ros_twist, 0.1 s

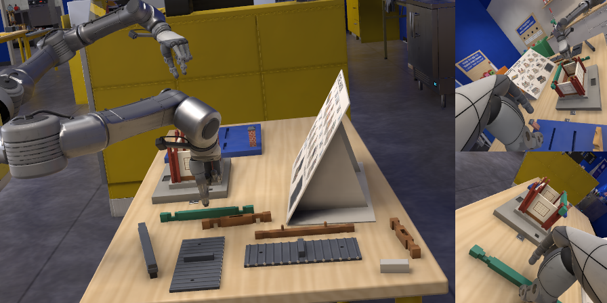R 659 -193 36, 0 0 -100, 6 100 0, 24, tips 14 22 134, 16 79 135, 7 47 80, -11 43 71. L 598 423 239, 16 -23 -96, -56 78 -28, 22, tips 14 -24 134, 17 -78 135, 7 -47 80, -11 -43 71. Base. Camera 724 -1599 536, 0 96 -27, 99 -3 -11

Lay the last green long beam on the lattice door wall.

right_twist: {linear: {x: 0.001, y: 0.001, z: -0.091}, angular: {x: 0.00, y: 0.00, z: 0.00}}
right_gripper: {position: 0.018}
right_thumb: {thumb_x: 0.000, thumb_y: 0.000, thumb_z: 0.000}
right_index: {index_x: 0.000, index_y: 0.000, index_z: 0.000}
right_middle: {middle_x: 0.000, middle_y: 0.000, middle_z: 0.000}
right_ring: {ring_x: 0.000, ring_y: 0.000, ring_z: 0.000}
left_twist: {linear: {x: 0.000, y: 0.000, z: 0.000}, angular: {x: 0.00, y: 0.00, z: 0.00}}
left_gripper: {position: 0.022}
left_thumb: {thumb_x: 0.000, thumb_y: 0.000, thumb_z: 0.000}
left_index: {index_x: 0.000, index_y: 0.000, index_z: 0.000}
left_middle: {middle_x: 0.000, middle_y: 0.000, middle_z: 0.000}
left_ring: {ring_x: 0.000, ring_y: 0.000, ring_z: 0.000}
cmd_vel: {linear: {x: 0.000, y: 0.000}, angular: {z: 0.00}}
